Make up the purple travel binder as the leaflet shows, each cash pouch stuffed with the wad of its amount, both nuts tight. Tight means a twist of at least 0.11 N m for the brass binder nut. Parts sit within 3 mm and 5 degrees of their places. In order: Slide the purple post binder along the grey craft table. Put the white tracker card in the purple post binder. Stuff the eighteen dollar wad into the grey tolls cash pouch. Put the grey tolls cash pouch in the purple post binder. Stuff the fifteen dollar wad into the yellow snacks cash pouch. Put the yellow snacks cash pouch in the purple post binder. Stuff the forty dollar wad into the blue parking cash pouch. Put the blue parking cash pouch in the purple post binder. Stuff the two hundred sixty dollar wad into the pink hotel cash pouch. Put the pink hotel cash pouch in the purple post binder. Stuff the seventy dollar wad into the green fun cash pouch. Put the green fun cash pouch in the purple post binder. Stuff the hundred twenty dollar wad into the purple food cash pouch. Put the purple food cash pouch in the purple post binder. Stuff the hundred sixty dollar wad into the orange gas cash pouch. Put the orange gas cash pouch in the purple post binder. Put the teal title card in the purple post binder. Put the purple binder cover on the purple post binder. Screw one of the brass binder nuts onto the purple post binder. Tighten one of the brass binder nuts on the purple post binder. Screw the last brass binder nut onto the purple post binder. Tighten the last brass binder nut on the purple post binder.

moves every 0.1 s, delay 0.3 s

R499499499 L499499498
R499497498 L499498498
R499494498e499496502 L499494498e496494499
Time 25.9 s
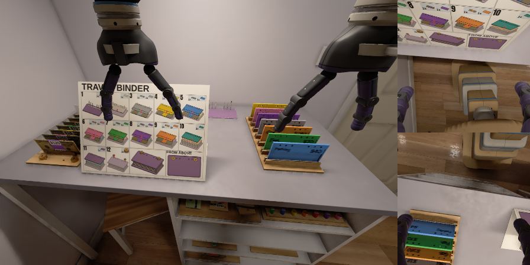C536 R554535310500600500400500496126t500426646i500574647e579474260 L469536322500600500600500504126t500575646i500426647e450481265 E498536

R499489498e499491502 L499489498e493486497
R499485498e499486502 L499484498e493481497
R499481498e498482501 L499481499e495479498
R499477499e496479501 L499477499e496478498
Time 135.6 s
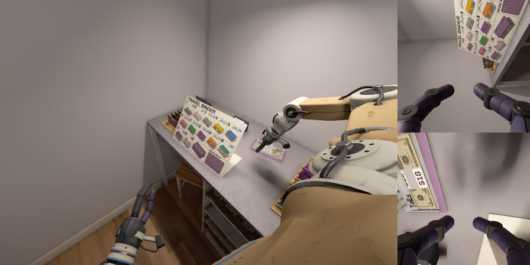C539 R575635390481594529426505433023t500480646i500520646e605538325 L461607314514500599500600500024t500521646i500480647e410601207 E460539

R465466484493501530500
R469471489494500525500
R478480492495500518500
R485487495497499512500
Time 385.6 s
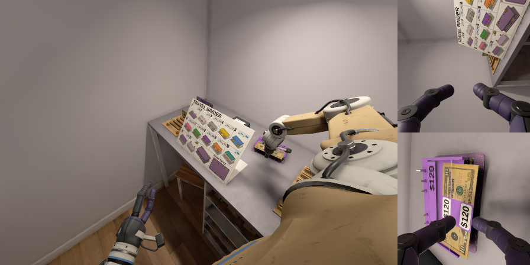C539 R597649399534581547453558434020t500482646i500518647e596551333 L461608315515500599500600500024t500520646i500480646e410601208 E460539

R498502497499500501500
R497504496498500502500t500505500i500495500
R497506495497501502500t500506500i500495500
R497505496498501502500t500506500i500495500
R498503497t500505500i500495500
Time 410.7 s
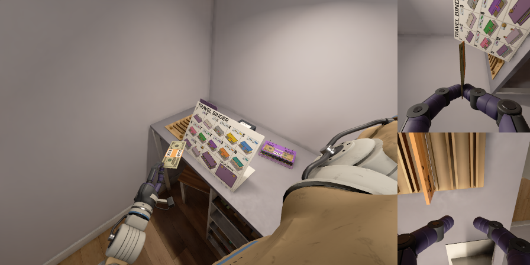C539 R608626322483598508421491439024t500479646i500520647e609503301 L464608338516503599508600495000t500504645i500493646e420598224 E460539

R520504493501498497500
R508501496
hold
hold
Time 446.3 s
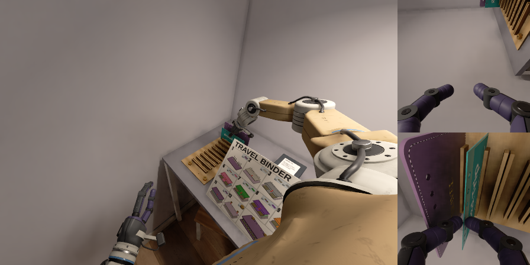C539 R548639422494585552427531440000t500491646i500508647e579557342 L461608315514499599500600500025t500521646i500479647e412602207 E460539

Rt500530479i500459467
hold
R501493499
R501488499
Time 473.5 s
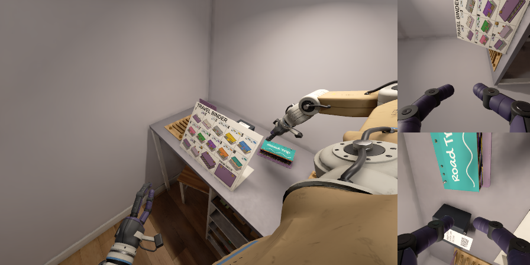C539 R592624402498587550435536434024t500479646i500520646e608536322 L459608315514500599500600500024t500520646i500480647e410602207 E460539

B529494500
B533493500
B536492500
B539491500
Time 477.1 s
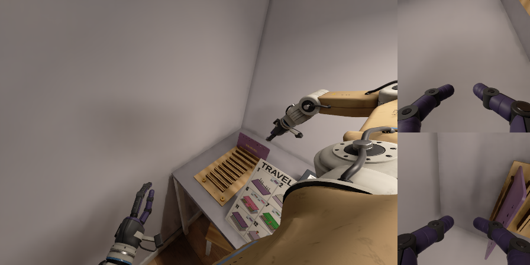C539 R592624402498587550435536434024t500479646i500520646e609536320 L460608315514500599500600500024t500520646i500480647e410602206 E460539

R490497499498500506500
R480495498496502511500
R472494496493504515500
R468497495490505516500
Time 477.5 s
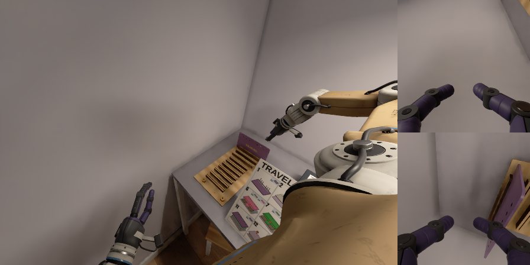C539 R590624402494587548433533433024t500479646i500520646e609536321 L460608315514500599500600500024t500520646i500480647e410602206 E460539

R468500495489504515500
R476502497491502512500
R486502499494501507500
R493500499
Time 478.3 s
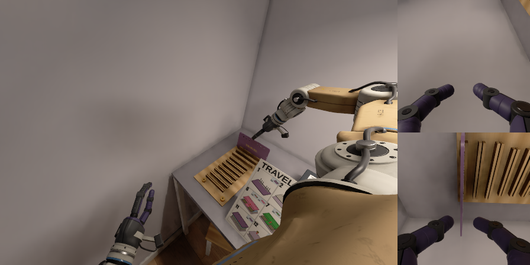C539 R573624401472590533424500436024t500479646i500520646e604540327 L460608315514500599500600500024t500520646i500480647e411602206 E460539

R500501500
R501504501i500496500
R501508502500499500500t500505500i500496500
R501511502i500496500
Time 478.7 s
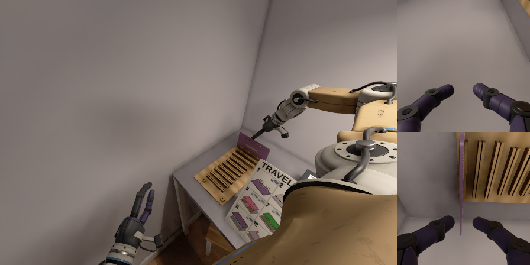C539 R573625401472590534424500435018t500483646i500517646e604540327 L460608315514500599500600500024t500520646i500480647e410602206 E460539

R500513500t500505500i500496500
R500513499t500505500i500496500
R500509498t500505500i500496500
R500506498t500505500i500495500
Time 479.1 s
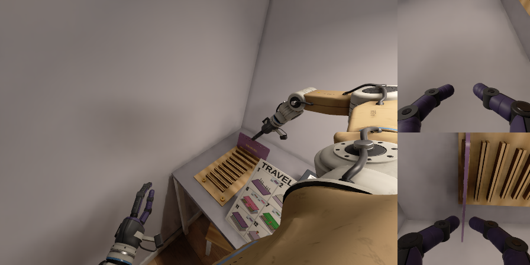C539 R573630402471590533424500435009t500488646i500513646e602542329 L460608315514500599500600500024t500520646i500480647e411602206 E460539

Rt500504500i500495500
Rt500505498i500492497
Rt500517490i500475485
Rt500527481i500461471
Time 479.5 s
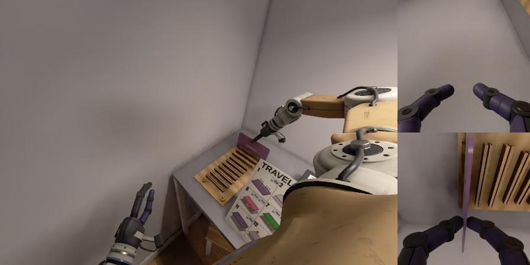C539 R574633402472590533424500435001t500493646i500510647e601543329 L460608315514500599500600500024t500520646i500480647e411602206 E460539

Rt500529479i500458467
R499492499t500529480
R499485499
R500473498
R500464498
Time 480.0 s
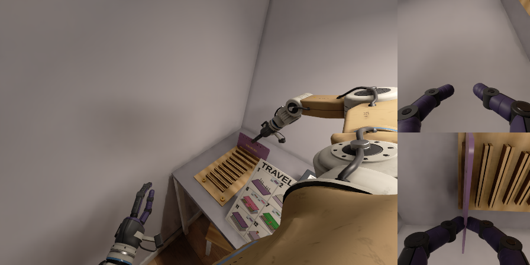C539 R574633402472590533424500435000t500495645i500508646e601543329 L460608315514500599500600500024t500520646i500480647e411602206 E460539

R501457498500501500500
R504459495499502502500
R520467485499506507500
R535477476499508510500
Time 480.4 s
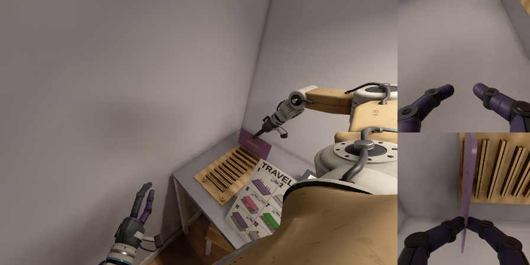C539 R573622402472590534424500435000t500495645i500508646e604539327 L460608315514500599500600500024t500520646i500480647e410602206 E460539

R540479476497505506500e516490478
R535477483495502499500
R523483493495501495500
R514491498496501494500 L498499500
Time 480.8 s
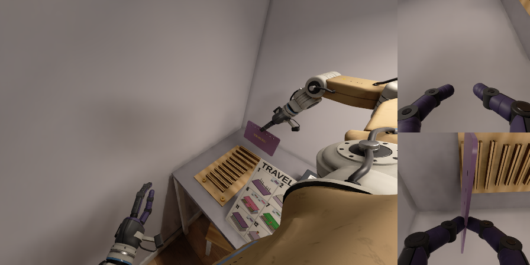C539 R584610396467588535419493442000t500495645i500508646e611534317 L460608315514500599500600500024t500520646i500480647e411602206 E460539

R506496499497501496500
hold
hold
hold
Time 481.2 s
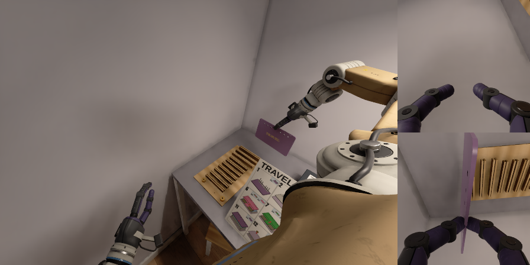C539 R593605394473591530418494444000t500495645i500508646e610533319 L459608315514500599500600500024t500520646i500480647e410602206 E460539

R500498498
hold
B498500500
B493502500
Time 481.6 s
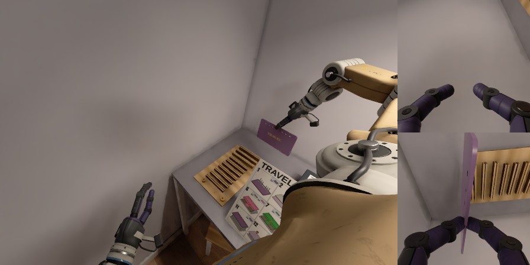C539 R593605394473592530417494444000t500495645i500508646e609533319 L460608315514500599500600500024t500520646i500480647e410602206 E460539

B485504500
B476505500
B467507500
B460509501
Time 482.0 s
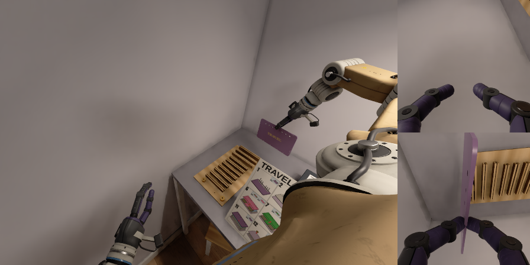C539 R593605394473592529417494444000t500495645i500508646e611533317 L460608314514500599500600500024t500520646i500480647e411602204 E460539

B452510501
B446511500
B441513500
Rt500528481i500458466 B437514501
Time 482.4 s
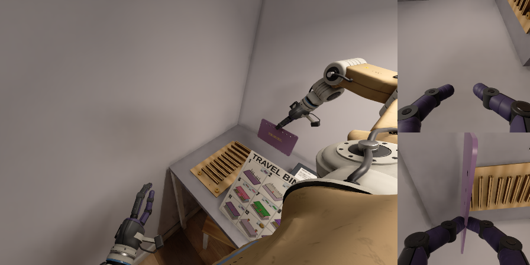C539 R594605394473592530417494444000t500495645i500508646e611533316 L460608314514500599500600500024t500520646i500480647e412602203 E460539

B433515501
B429515500
B429515500
R500499498 B429515501
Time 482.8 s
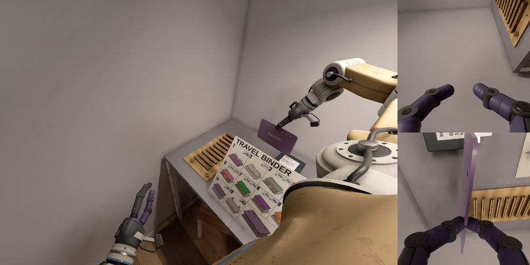C539 R593605394473592529417494444000t500495645i500508646e612533315 L460608314514500599500600500024t500520646i500480647e412602202 E460539

B428516501
B429516500
B432515500
B437514500
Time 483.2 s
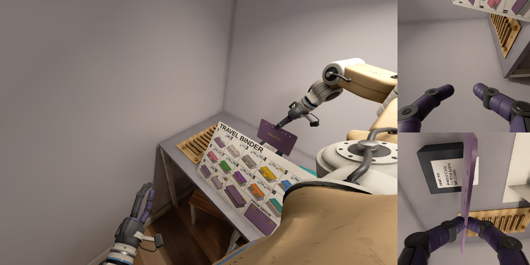C539 R593605394473592529417494444000t500495645i500508646e611533316 L459608315514500599500600500024t500520646i500480647e412602203 E460539

B441513501
B448511501
B453510500
B461509500
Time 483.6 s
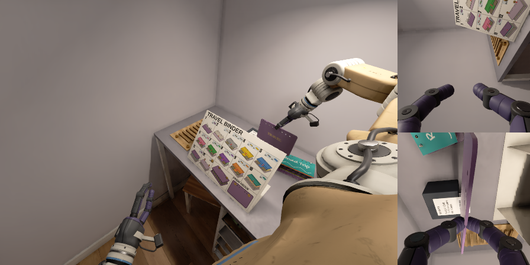C539 R593605395473592530417494444000t500495645i500508646e610533318 L459608315514500599500600500024t500520646i500480647e411602205 E460539

B469507500
B476505500
B485503500
hold
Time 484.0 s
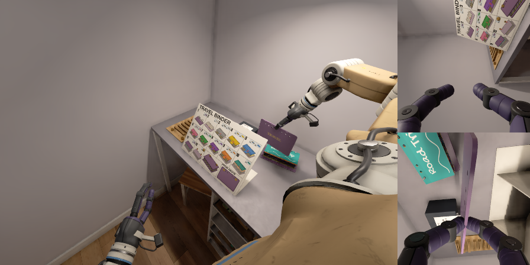C539 R593605395473592530417494444000t500495645i500508646e610534319 L459608315514500599500600500024t500520646i500480647e411602206 E460539

hold
hold
hold
hold
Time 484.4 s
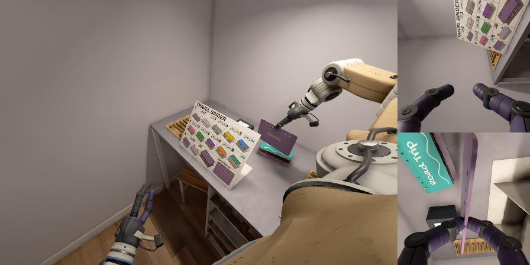C539 R593605395473592530417494444000t500495645i500508646e609534320 L459608315514500599500600500024t500520646i500480647e410602207 E460539

hold
hold
hold
hold
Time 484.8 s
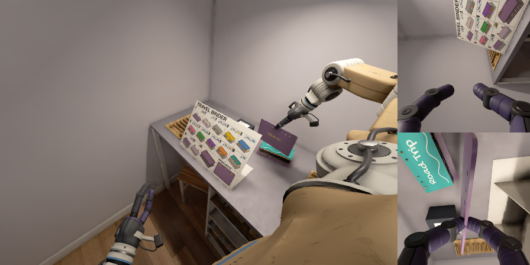C539 R593605394473592529417494444000t500495645i500508646e610533319 L460608315514500599500600500024t500520646i500480647e410602206 E460539

hold
hold
R497493499502500501500 L498499504
R492486501504499502500 L496499511
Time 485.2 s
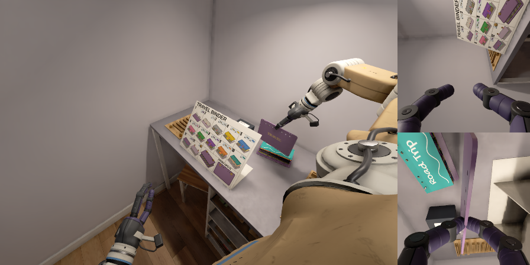C539 R593605394473592529417494444000t500495645i500508646e609533319 L459608315514500599500600500024t500520646i500480647e410602206 E460539

R484475503506497503500 L493498521
R477465506509496505500 L491498527
R470455508512495507500 L491498524
R464450509513495509500 L494498515
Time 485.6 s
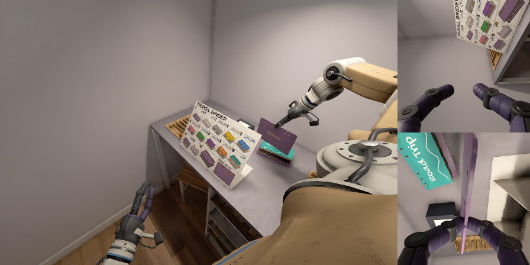C539 R591602395471590532418495443000t500495645i500508646e610532318 L458608318514500599500600500024t500520646i500480647e411601209 E460539

R459448509512494510500 L497498507
R456450508511493510500
R452453507510492511500
R450456506509492512500
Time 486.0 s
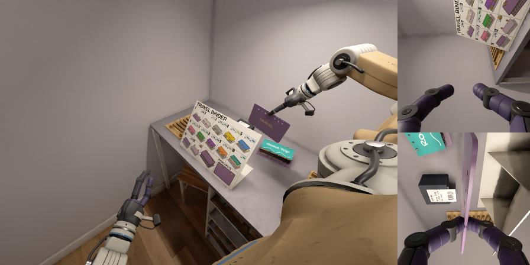C539 R577583399460580544423496437000t500495645i500508646e612531315 L455608328514500599500600500024t500520646i500480647e411599214 E460539

R448461504506492513500
R444466501504491513500
R440471499501491514500
R437475496499492515500
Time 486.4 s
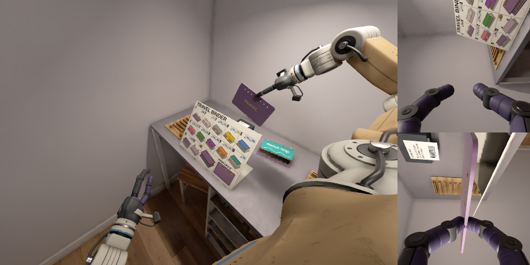C539 R557564403444567549431494428000t500495645i500508646e609533320 L455608328514500599500600500024t500520646i500480647e412599215 E460539

R437484493496493515500
R437491489493493515500
R436500485490494516500 L500499498
R437508482487496516500t500527482i500457466
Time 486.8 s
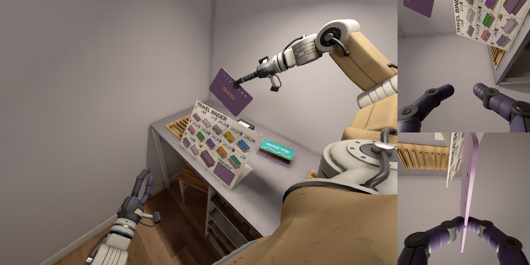C539 R531553403426554541442481421000t500495645i500508646e602536328 L456608328514500599500600500024t500520646i500480647e412599214 E460539

R440517479484498516500
R443523476482499517500
R448530473480501517500
R452536470479503517500e492518505
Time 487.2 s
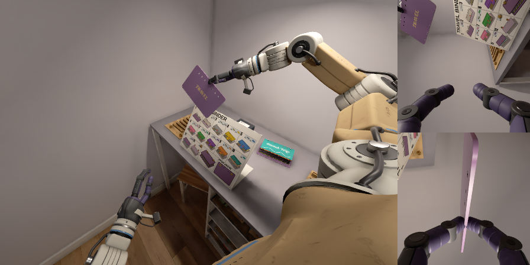C539 R505554397414542528454457422000t500495645i500508646e596540334 L456608328514500599500600500024t500520646i500480647e412599214 E460539

R458541467478506517500
R463545464477508518500
R471550462477511519500
R478552460477513519500
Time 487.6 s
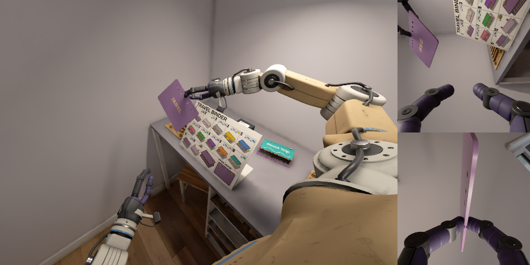C539 R483567386406528520466428440000t500495645i500508646e593547336 L456608328514500599500600500024t500520646i500480647e412599214 E460539

R489554458478516519500
R498553458480519519500
R508547462484520517500
R514538468488519514500
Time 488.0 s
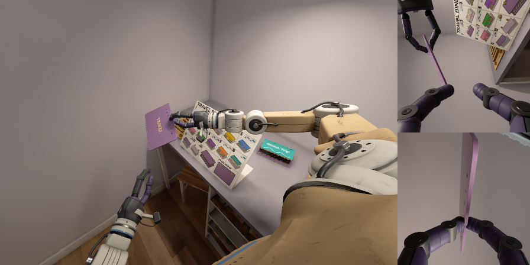C539 R471587371405511528482406473000t500495645i500508646e589564334 L456608328514500599500600500024t500520646i500480647e412599214 E460539

R515526477493514510500
R511517485496510506500
R505506493
hold
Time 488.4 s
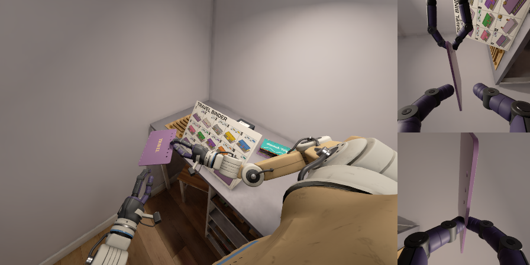C539 R475605357414499551500400497000t500495645i500508646e585585322 L456608328514500599500600500024t500520646i500480647e412599215 E460539

R500499498
hold
hold
hold
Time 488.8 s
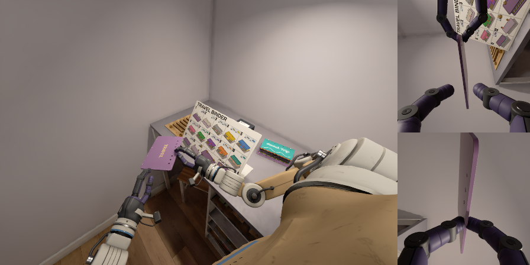C539 R477608355417497556503400499000t500495645i500508646e585588320 L456608328514500599500600500024t500520646i500480647e412599215 E460539

L500499499500500499500
L500499499500500498500
L500499500499500496500
L500499501498500495500
L500499501498500496500
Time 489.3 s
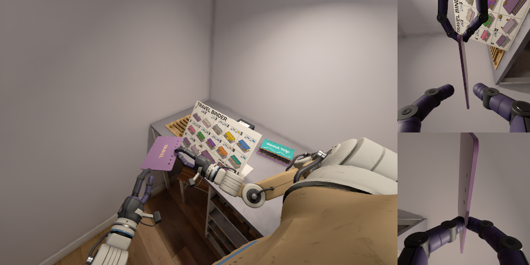C539 R477608355417497556503400499000t500495645i500508646e585588320 L456608328514500599501600500024t500520646i500480647e412599215 E460539

L500499500499500497500
hold
L501499498
hold
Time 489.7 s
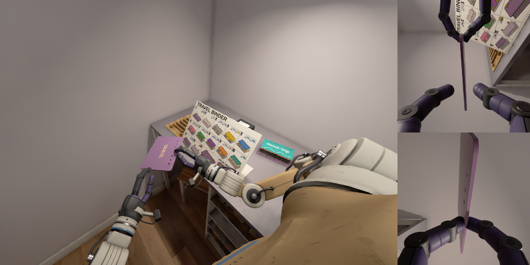C539 R477608355417497556503400499000t500495645i500508646e585588320 L456608329514502599506600497024t500520646i500480647e413599215 E460539

hold
L500499501t500496501i500506500
L501498505
L501498510499500500500t500495500i500506500
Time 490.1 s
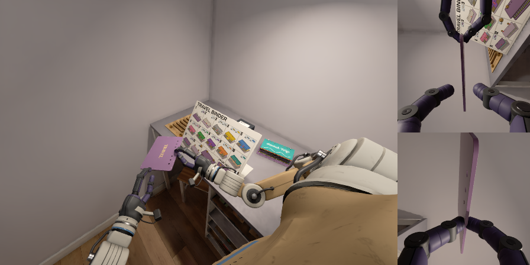C539 R477608355417497556503400499000t500495645i500508646e585588320 L456608329514502599508600497024t500520646i500480647e413599215 E460539

L502498512t500494500i500506500
L501499510t500494500i500506500e503494512
L501499507t500494500i500506500
Lt500494500i500506500
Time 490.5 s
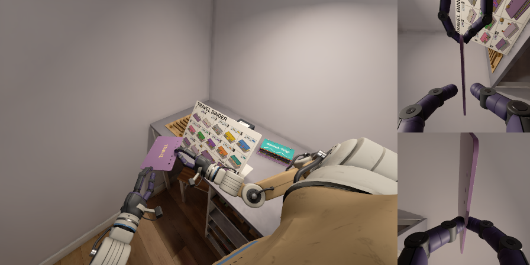C539 R477608355417497556503400499000t500495645i500508646e585588320 L456609333514503599507600496013t500515646i500486647e415599218 E460539

Li500504499
Lt500488493i500519490
Rt500527483i500457465 Lt500477485i500534476
Lt500469478i500543465
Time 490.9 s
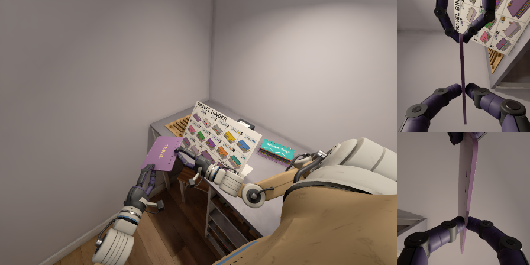C539 R477609355417497556503400499000t500495645i500508646e585588319 L457609336514503599508600496001t500509647i500491648e415597221 E460539

Lt500470480
Rt500521488i500465476 L500498498t500471480i500542467
Rt500507497i500486494
Rt500499500i500501500
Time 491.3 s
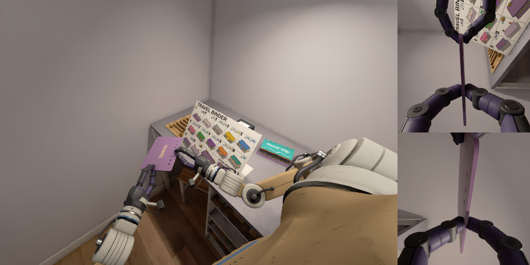C539 R477609355417497556503400499000t500495645i500508646e585588319 L457609336514503599508600496000t500506645i500493646e415597221 E460539

Rt500497500i500503500
Rt500496499i500505499
Rt500487500i500511500
Rt500485500i500509500
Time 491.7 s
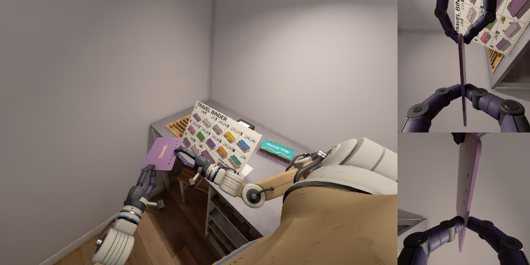C539 R477609355417497556503400499001t500492645i500510646e585588319 L457609336514503599508600496000t500506645i500493646e415597221 E460539

Ri500506501
Rt500497500
Rt500502501
hold
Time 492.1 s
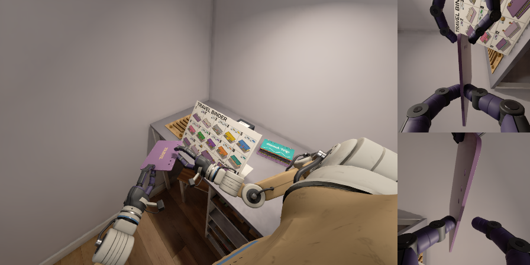C539 R477608355417497556503400499025t500478645i500519646e585588319 L457609336514503599508600496000t500506644i500493646e415597221 E460539

hold
hold
R503498496
R506498494
R510498491499499500500e507494502 L500499498501501505500
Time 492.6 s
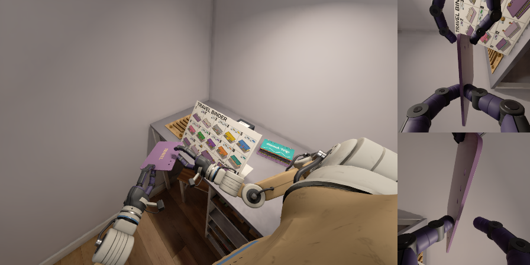C539 R477609355417497556503400499024t500479646i500520647e585588319 L457609336514503599508600496000t500506644i500493646e415597221 E460539

R513499489499498498500e510489504 L500499499502501513500
R509497491498496495500 L500498499504501525500t500472482i500543466
R502496495497493492500 L500498499506501535500
R499495497496491490500 L499498498507501544500
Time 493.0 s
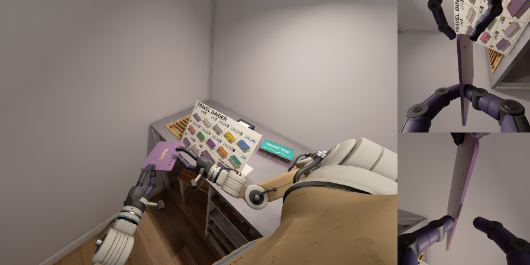C539 R480608353417498555503400500024t500479646i500520647e588586320 L457609336515503599502600497000t500506644i500493646e414597221 E460539

R498494497495490489500 L499498498508501548500
R498493496495490489500 L500498498508501549500e493485515
R497492496495490488500 L500498498508501551500
R496491495495490488500 L500498499508501551500
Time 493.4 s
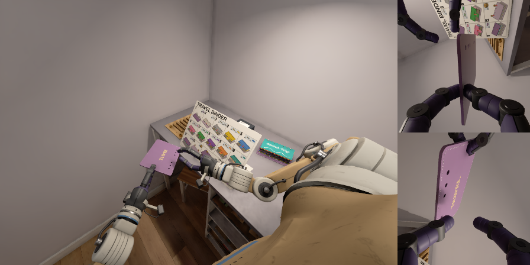C539 R481608351412510546491401504024t500479646i500520647e592575326 L457609336515503599451587505000t500506644i500493646e411593225 E460539

R495490494495490489500 L500499499508501550500
R494489492494489489500 L500498498508502551500e498483515
R493488491495489489500 L500498498508501550500
R493487491495490488500 L499498498508501551500
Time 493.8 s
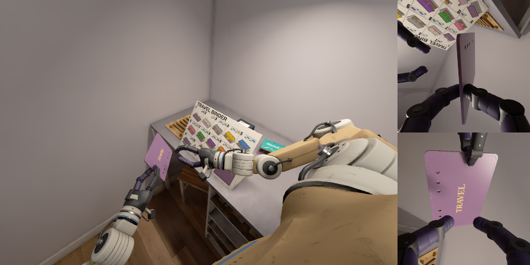C539 R480605349410528533474404509024t500480646i500520647e595562331 L457608336515503599406531513000t500506644i500493646e409586231 E460539

R493487492495490488500 L500499498508501550500
R494488492496492490500 L500498498507501546500e501490509
R495491493497493492500 L500498499506501540500e501497503
R497493495498495495500 L500498498505501530500
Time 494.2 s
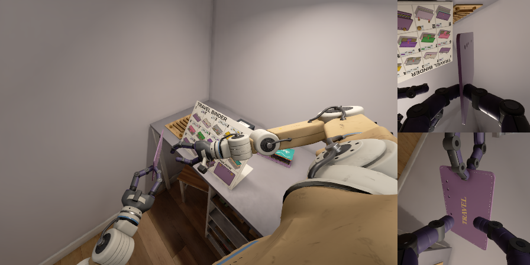C539 R477601346412544517458410511024t500480646i500520647e593555334 L457609335515503599410459515000t500506644i500493646e409580236 E460539

R498495496498497496500 L500498498503501520500
L501498498502500509500
hold
L500499498
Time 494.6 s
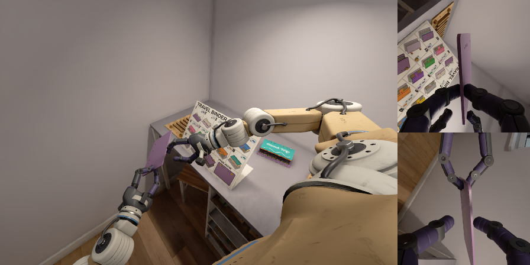C539 R475599344415553508448415511024t500480646i500520647e590554337 L457609335515503599443419511000t500506644i500493646e409578237 E460539

hold
R499498498t500506500i500495500 L499498498500500500500
R497499498501498500500
R495500498503497500500t500506500i500495500
